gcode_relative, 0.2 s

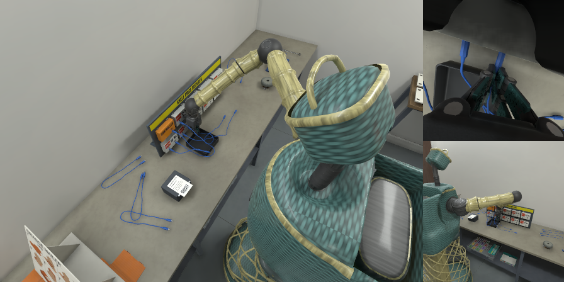R 715 -334 848, 5 -1 -100, -4 -100 1, 5. Base. Camera 147 337 1912, 33 -49 -81, -86 -51 -4

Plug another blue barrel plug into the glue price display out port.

G91 G1 X-8.1 Y0.8 Z-0.5 A-0.2 B0.0 C0.0 S25.3
